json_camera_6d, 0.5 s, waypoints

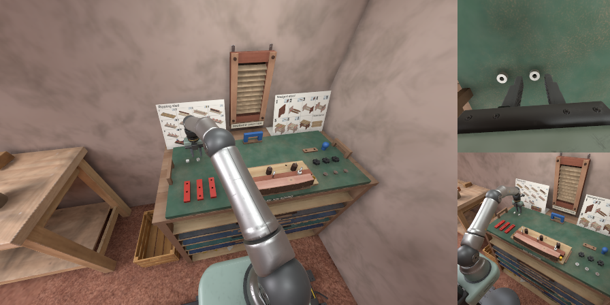R -193 12 927, 0 72 69, 98 -13 13, 36. Base. Camera 718, 0 -72 -69
{"arm": {"position": [-0.193, 0.012, 0.927], "rotation": [-0.180, -0.679, 0.712, 0.984, -0.125, 0.129], "gripper": 0.036}, "base": [0.000, 0.000, 0.000]}

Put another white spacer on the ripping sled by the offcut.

{"arm": {"position": [-0.190, 0.039, 0.948], "rotation": [-0.181, -0.680, 0.711, 0.984, -0.126, 0.130], "gripper": 0.036}, "base": [0.000, 0.000, 0.000]}
